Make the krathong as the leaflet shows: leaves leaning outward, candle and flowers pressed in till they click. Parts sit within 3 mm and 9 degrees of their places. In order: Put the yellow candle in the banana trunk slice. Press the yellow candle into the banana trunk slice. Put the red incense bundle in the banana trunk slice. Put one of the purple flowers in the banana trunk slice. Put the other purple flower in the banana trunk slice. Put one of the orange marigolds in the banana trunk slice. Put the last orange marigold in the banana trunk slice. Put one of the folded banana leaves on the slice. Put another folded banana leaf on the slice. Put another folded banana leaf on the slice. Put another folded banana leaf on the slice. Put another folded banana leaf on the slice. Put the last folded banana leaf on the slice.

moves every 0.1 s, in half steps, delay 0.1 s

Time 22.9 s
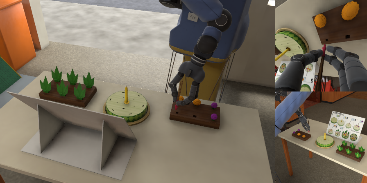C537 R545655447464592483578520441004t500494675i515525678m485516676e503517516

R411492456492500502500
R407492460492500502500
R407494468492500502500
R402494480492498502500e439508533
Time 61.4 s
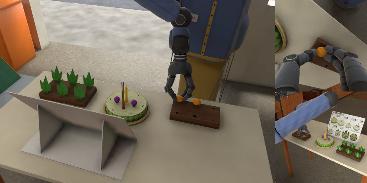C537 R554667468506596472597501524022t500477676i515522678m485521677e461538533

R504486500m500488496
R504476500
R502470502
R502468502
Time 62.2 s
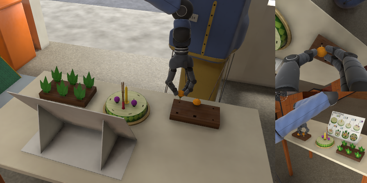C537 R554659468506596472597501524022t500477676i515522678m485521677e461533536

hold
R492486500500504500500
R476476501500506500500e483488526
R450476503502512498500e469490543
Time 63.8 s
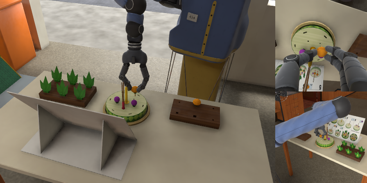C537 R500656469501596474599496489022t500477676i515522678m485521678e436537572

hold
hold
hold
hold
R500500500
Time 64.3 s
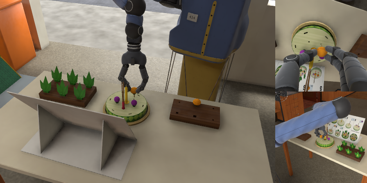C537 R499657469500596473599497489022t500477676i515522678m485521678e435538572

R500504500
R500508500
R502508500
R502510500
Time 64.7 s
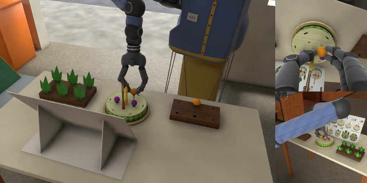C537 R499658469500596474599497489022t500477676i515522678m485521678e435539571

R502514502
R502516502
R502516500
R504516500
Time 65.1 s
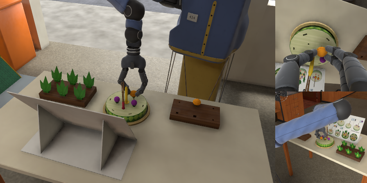C537 R499662469500596474599497489022t500477676i515522678m485521678e435541571

R504516502
R502514502e500506496
R502514500e498508496
R502522500t500520492i500482494m500485495
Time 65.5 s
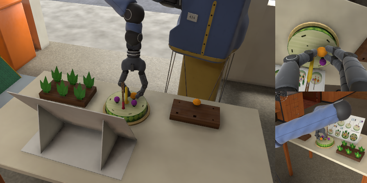C537 R499665469500596473599497489022t500478676i515522678m485521678e434543570

R502528500t500523490i500481493m500483493
hold
Rt500522491m500483494
hold
hold
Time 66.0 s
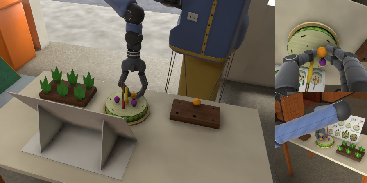C537 R499665469500596473599497489021t500478675i515522677m485521677e434543569

R502514502
R502504502
R502498500
R502492500
hold
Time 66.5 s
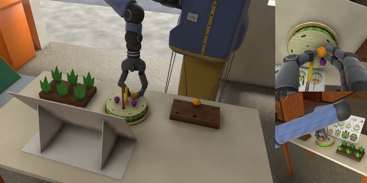C537 R499665469500596474599497489021t500478675i515522678m485521677e434543569

hold
R504496500t500517493i500485495m500487495
R504500500t500506498i500495499m500495499
Rt500499500i500501500m500501500
Rt500498500i500502500m500502500
Rt500498500i500502500m500502500
hold
Ri500501500m500501500
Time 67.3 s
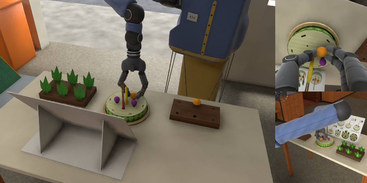C537 R499665469500596473599497489027t500475676i515525678m485523678e434543569

hold
R502496502
R502480502
R504464500e504482510
R516460500500496502500m500501500e508476504
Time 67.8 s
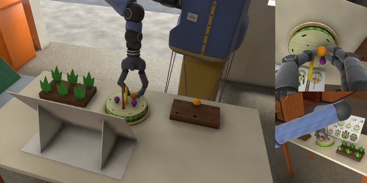C537 R499663469500596473599497489028t500475676i515525678m485524678e434543570

R532464497500488502500t500499500e510480496
R554474495500478500500t500498501e516486482
R576482492500470500500i500501500m500501500
R590490492500464502500
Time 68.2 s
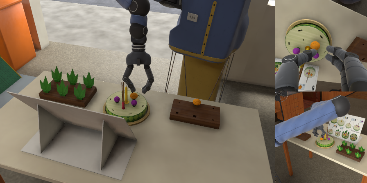C537 R507656468503596473600497501029t500474676i515525678m485525678e437537569

R594496492500462502500
R594498492498462502500e529498451
R594496492498462500500e533494453
R594496492498462500500e535494453
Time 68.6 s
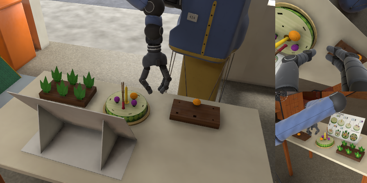C537 R527656466508596475596500529031t500473677i515526678m485526678e444535557

R596498492500462500500e535498449
R596498492500462500500e537502447
R596496492498462500500e539502449
R594498492498462500500e541502451
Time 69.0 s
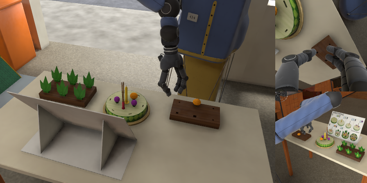C537 R547656464514596478584500555031t500473677i515526678m485526678e453533546

R594498492498462500500e541502451
R588500492498464500500e543504451
R580504494498468500500e539506455
R558510497500478498500e527512467
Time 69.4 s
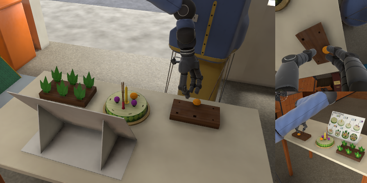C537 R566656462519596481566502575031t500473677i515526678m485526678e464532534

R538510497500488498500
R518506500
R506500500
hold
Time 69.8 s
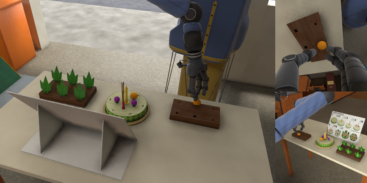C537 R573658461521596483559501580031t500473677i515526678m485526678e469533528

hold
R504508502t500496500i500504500m500505500
R504520502t500494500i500505500m500506500
R502532502
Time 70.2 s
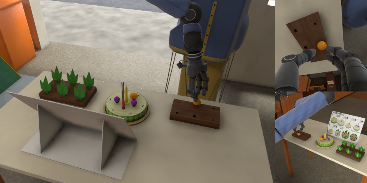C537 R573659461521596483560501580034t500471677i515528678m485528678e469534528

R502536500
R502532500
R504522502
R504512502
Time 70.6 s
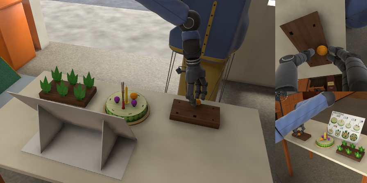C537 R573666461521596483560501580042t500467677i515531678m485531678e469539526

hold
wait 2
Rt500505500i500495500m500495500
hold
Rt500505500i500495500
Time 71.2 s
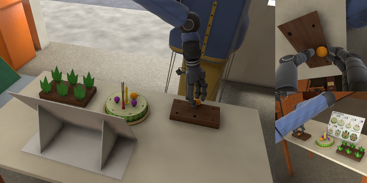C537 R573668461521596483560501580042t500467677i515531678m485531678e468541525

Rt500505500i500495500m500495500
Rt500505500i500495500m500495500
Rt500505500i500495500
Rt500499500i500500499m500495500
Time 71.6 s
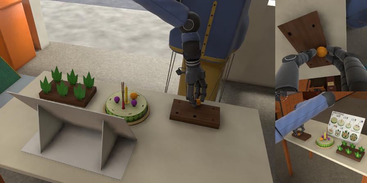C537 R573668461521596483560501580030t500473677i515525678m485525678e468541525

Rt500499499i500500499m500495500
Rm500495500
Rt500510497i500493498m500496498
Rt500517495i500488497m500493497
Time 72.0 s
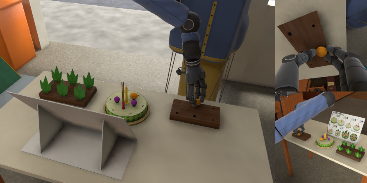C537 R573667461521596483560501580028t500473677i515525678m485521678e468541525

Rt500514496i500491498m500495497
R502494502t500513496i500489497m500492497
R502488502t500514495i500486496m500490497
R502478500t500516494i500484495m500489496e498486508
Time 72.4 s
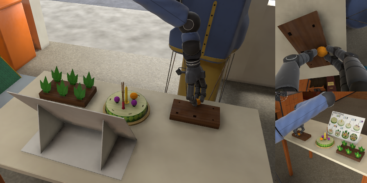C537 R573667461521596483560501580023t500477676i515524678m485520677e468540525

R504470500m500489496e500480510
R504468502t500517494m500489496e498482512
R502470502i500484495m500488496e496486512
R502478500
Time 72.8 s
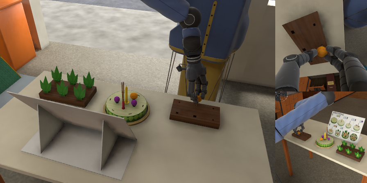C537 R573662462521596483560501580022t500477676i515524678m485520677e469536527

R502490500t500518493i500483494
hold
R502498500t500519493i500482494m500487496
Rt500519492m500487495
R498492502t500520492i500481493m500486495
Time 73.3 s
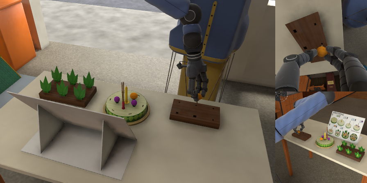C537 R573659461521596483560501580022t500477676i515524678m485520677e469535528

R488482506
R470474513
R448472519t500521491i500480492m500485494
R426472524e443488565
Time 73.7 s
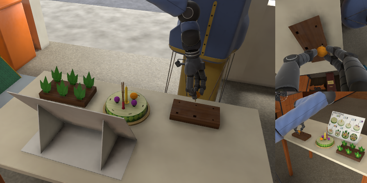C537 R570656463521596483560501580022t500477676i515523678m485520677e466533532

R413474530t500522491i500479492e436490577
R407476532e434494583
R405476530e436498585
R405478528e440500585
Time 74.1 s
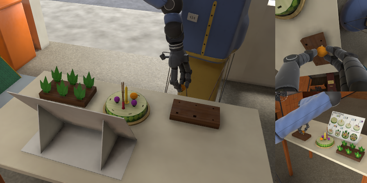C537 R552651469522596482560501580022t500477676i515523678m485519677e453531548

R400478524502498502500e446500585
R402476520502490502500e454500581
R402478516502480502500e464498573
R400478512502472504500e471494565
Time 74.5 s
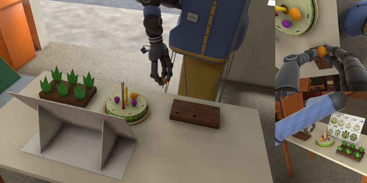C537 R530647475522596484557501582022t500477676i515523678m485519677e442530566

R400478508502470506500e479492554
R402478502502470506500e485492542
R400476494500472504500e493488534
R410482486500474504500
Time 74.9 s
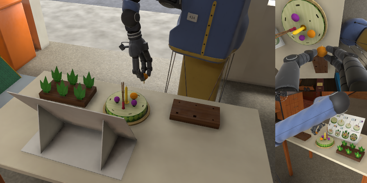C537 R508642477523597489538501592022t500477676i515523678m485519677e437529579

R428490478502476506500
R443508473502478506500
R461534477500480504500
R476556487500482504500
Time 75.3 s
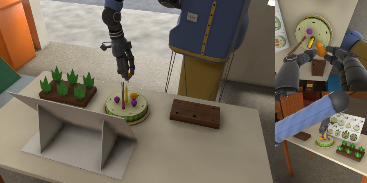C537 R491641473523597494521501598022t500477676i515523678m485519677e438527580

R490564492500482504500e501524466
R498556496498486504500e501520472
R502540500
R502520502
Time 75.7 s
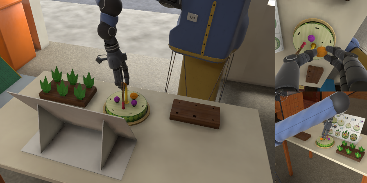C537 R487652471522597498508501600022t500477676i515523678m485519677e438531573

hold
hold
hold
R504498500
hold
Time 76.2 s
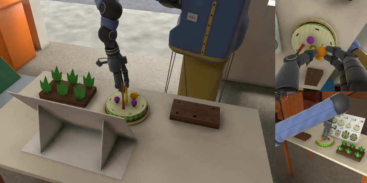C537 R487657471521598497507501600022t500477676i515523678m485519677e438532573

R504498500
R504496500
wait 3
R504500502502500500500
R506504504506500500500
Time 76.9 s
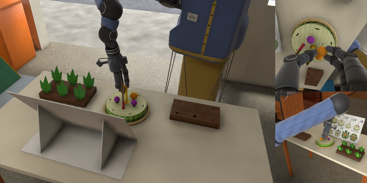C537 R487657471521598497507502600022t500477676i515523678m485519677e438533572

R506508502
R504510500e490526494
R502512502e482538500
R500516504e484538498
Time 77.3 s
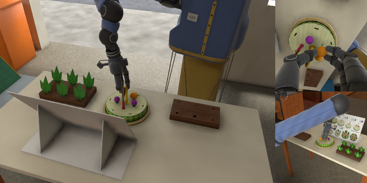C537 R487659471521598499507499600022t500477676i515523678m485519677e438534570

R502516500t500521491i500478491
R504516500500500500500
R504516502
R502516502
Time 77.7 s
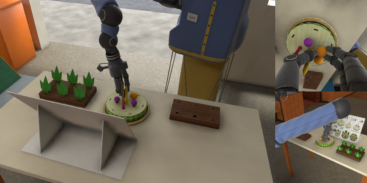C537 R487663471522598499507499600022t500477676i515523677m485519677e436540570

R504516502
R504516502
R504522502
R504528502t500523490i500482494m500485494
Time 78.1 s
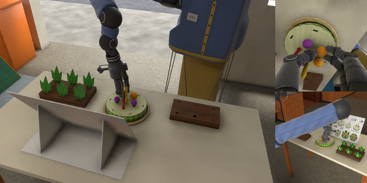C537 R487665471522598499507499600021t500477676i515523677m485519677e435541570

R504528502
hold
hold
R504514504
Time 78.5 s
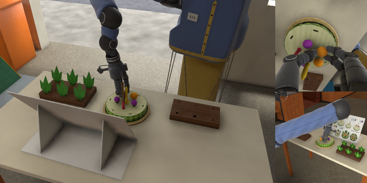C537 R487665471522598499507499600021t500478675i515524677m485520676e435542569

R504504504
R504498502
R506492502
R506492502
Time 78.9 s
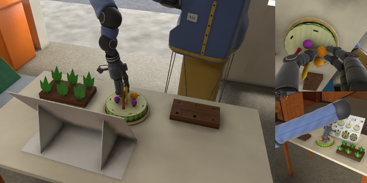C537 R487665471522598500507499600021t500478675i515524677m485520677e435542569

hold
hold
R504496502t500511496i500490497m500492497
R502500502t500500499i500499500m500499500
Rt500499500i500501500m500502500
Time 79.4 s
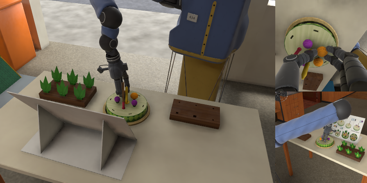C537 R487665471522598499507499600022t500478675i515524678m485520677e435541570

Rt500499500i500502500
hold
hold
hold
R504484500e502492500
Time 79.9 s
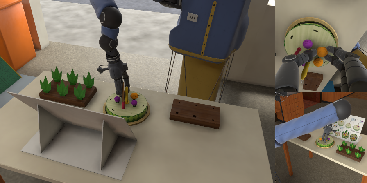C537 R487665471522598499507499600026t500476675i515526678m485522677e435542570

R502468500e504482506
R496456502498500500500i500499500
R484454504496502498500t500499500m500502500
R460462507492506498500t500498501m500503501
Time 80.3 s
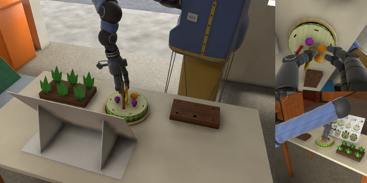C537 R487660471522598499507500600026t500476675i515526678m485522677e435538572

R436472507488508498500t500497501m500503501
R418478510486510496500e466516579
R408478512484510496500i500501500m500502500e464518589
R404480514482510498500m500501500e466524589
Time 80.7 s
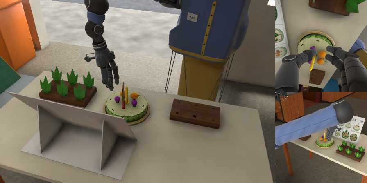C537 R471653473524596488514509599030t500473676i515525678m485525678e430539585

R404480514482510498500e470526585
R404480512482510498500e472534581
R406480512482510500500e468558579
R420486512486510500500
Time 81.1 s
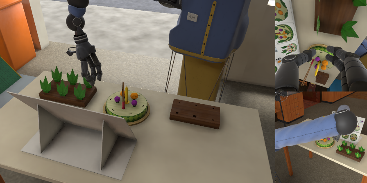C537 R453649475524594475520520596031t500473676i515526678m485526678e424544604

R430492507488508500500
R454498503492504500500
R474504501496502502500
R490504498498502502500
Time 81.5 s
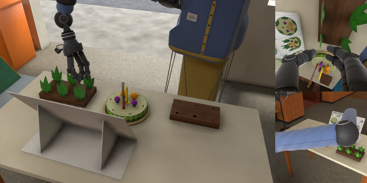C537 R437648477523591466525528593031t500473676i515526678m485526678e420552615

hold
hold
hold
hold
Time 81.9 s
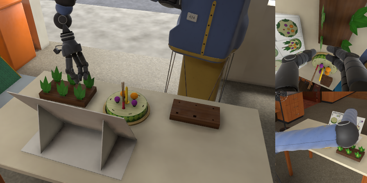C537 R436649477522591465526529592031t500473676i515526678m485526678e420553616

hold
R502494500
hold
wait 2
R504506498t500504500i500496500m500496500
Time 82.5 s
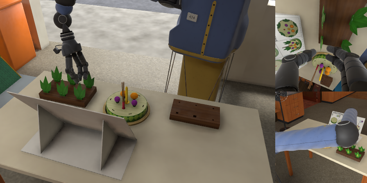C537 R436648477522591465526529592031t500473676i515526678m485526678e420553616

R506518494498502500500
R504530490t500505500i500496500m500496500
R500538488t500501500i500499500m500500501
R500544486t500506498i500496499m500496499
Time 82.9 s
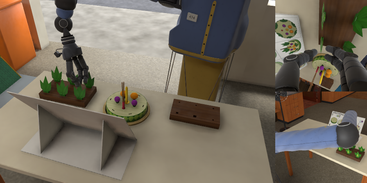C537 R436652475522591464527530592023t500477676i515523678m485522678e419555615

R500542488t500501500i500498500m500498500e498518480
R498532492t500506498i500496499m500495498
R500522494t500498501i500499500m500500501
R502510498t500504499i500497499m500497499
